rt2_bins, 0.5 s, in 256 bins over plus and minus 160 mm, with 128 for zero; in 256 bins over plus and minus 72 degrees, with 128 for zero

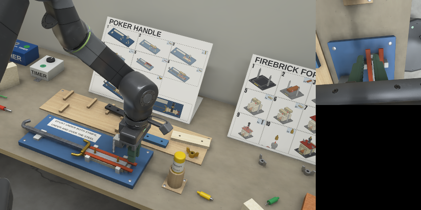R 200 -460 66, 0 1 -100, -82 58 0, 17. Base. Camera -494 -298 772, 77 -24 -59, -23 -97 10

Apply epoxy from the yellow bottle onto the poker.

0 112 101 174 128 128 128 161 128 128 128
